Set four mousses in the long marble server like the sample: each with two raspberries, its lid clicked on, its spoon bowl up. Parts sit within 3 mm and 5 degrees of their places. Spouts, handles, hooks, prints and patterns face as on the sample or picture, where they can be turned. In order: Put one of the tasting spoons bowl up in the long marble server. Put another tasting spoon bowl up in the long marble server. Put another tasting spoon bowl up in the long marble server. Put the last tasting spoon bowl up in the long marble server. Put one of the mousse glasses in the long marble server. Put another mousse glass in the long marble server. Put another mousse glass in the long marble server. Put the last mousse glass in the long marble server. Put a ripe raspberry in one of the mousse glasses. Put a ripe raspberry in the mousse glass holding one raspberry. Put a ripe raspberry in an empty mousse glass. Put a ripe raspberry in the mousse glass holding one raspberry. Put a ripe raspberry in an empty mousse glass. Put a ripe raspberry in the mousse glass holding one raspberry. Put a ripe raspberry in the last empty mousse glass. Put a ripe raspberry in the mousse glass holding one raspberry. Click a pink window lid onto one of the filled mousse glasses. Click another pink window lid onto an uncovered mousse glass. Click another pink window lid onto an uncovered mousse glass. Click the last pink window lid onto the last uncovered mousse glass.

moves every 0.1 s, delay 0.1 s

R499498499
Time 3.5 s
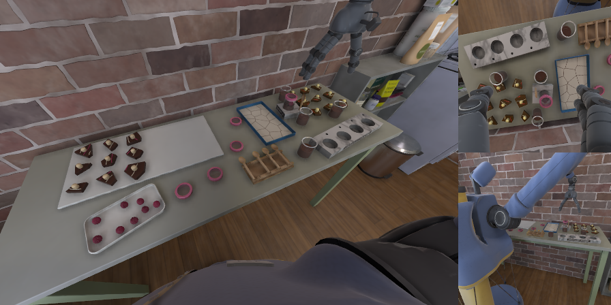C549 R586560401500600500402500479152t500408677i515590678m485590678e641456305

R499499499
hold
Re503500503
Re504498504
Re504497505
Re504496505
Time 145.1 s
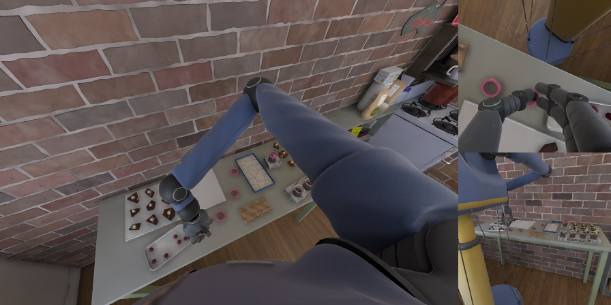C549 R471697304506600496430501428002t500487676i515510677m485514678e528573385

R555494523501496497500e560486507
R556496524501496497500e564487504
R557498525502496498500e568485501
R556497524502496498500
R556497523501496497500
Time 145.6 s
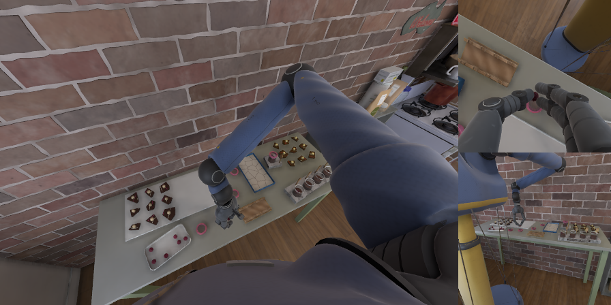C549 R499694317509600499436505423002t500487676i515510677m485514678e562564388

R557497523501495497500
R556497524501495497500e572484484
R556497524502496497500e571482481
R556497524502496497500e572485475
R556497523501496497500e572486470
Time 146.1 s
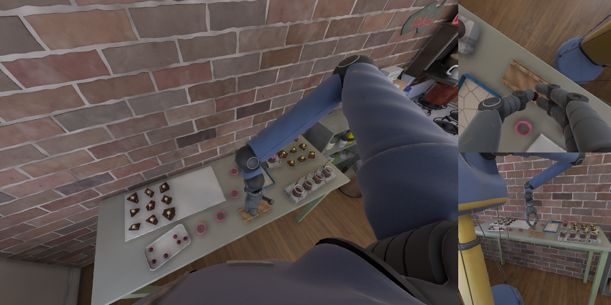C549 R533694333513599502444509418002t500487676i515510677m485514678e601556381

R556496523501496497500
R556495523502496497500
R556494523502496497500e566487455
R556493522501496497500e560486453
R556492522501496497500e558489449
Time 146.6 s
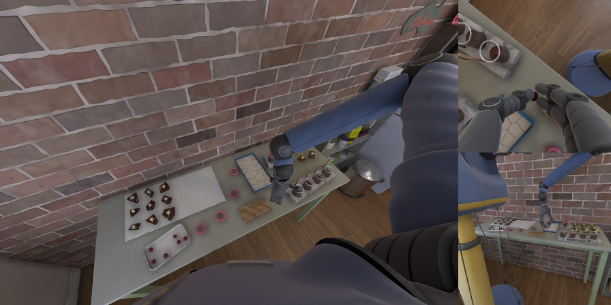C549 R564693347517598505451513414002t500487676i515510677m485514678e638550361

R553493520501496497500e554497447
R547492520502496498500e550509447
R540496516501497498500e543521449
R529500510501498498500e528517465
R518503507e515508481
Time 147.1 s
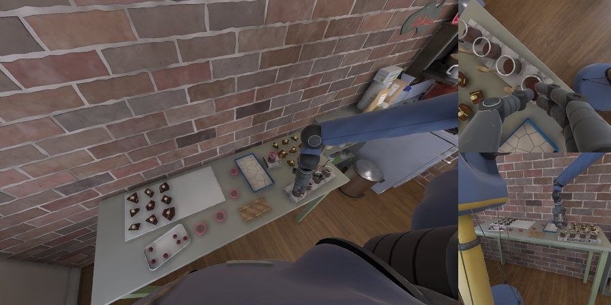C549 R592689359520598508458515411002t500487676i515510677m485514678e666550334

R506502504
hold
hold
hold
hold
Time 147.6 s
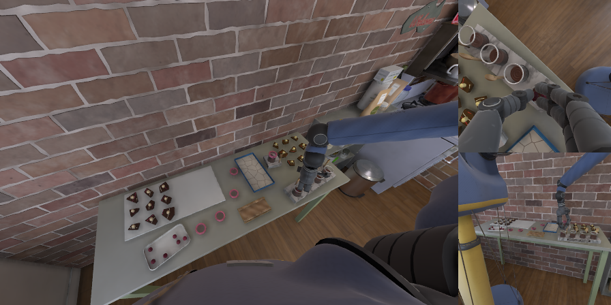C549 R597690361521597509459517410002t500487676i515510677m485514678e669551329

hold
hold
hold
hold
hold
